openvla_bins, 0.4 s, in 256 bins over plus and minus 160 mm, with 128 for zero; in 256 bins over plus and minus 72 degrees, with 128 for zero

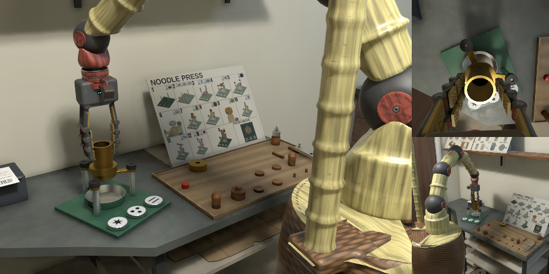R -265 27 1064, -1 93 36, 82 -20 54, 55. Base. Camera 1372, 1 -94 -35

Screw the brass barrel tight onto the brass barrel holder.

128 128 128 128 128 128 29 128 128 128
